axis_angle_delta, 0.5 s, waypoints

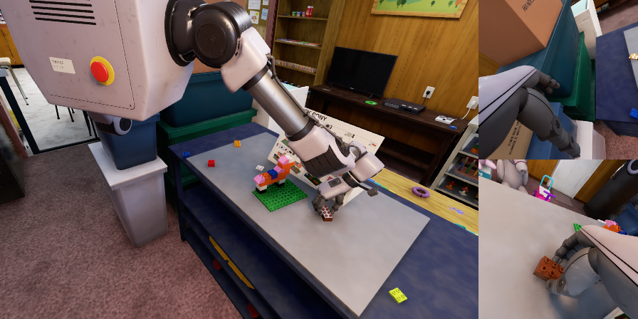R 280 -550 34, 0 0 -100, -33 95 0, 28, tips 15 22 125, 22 65 125, 5 65 126, -11 40 66, -27 38 59. L 470 275 352, 0 0 -100, -100 0 0, 96, tips 15 12 123, 26 -105 124, 5 -106 125, -16 -106 122, -40 -102 103. Base. Camera -426 -396 642, 82 22 -53, 29 -96 5

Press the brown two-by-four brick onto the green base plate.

right position: 0.0 0.1 0.0; gripper: 1.1; thumb: 0.4 3.9 -1.5; index: -0.2 -2.1 -0.7; middle: 0.0 -1.7 -0.8; ring: 0.0 0.0 -0.5; little: 0.0 0.0 -0.4
base: 0.0 0.0 0.0
